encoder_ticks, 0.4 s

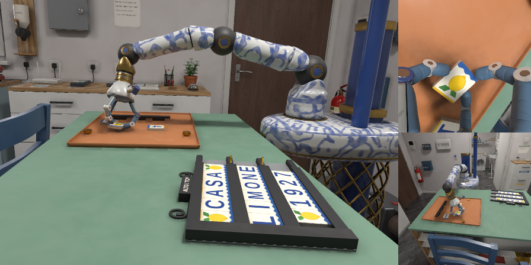R joints 0 69 -8 38 31 68 -19, 744 58 22, 15 35 -92, 98 7 19, 44, tips 0 -33 135, 23 13 131, -26 17 133. Torso joints 544. Base. Camera 593 1081 259, -12 -96 -24, -99 12 4
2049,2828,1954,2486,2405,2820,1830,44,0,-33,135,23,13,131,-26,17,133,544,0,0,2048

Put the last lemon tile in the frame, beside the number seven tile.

1977,2657,1974,2757,2356,2751,1695,29,0,-29,132,22,13,131,-22,12,130,544,0,0,2048
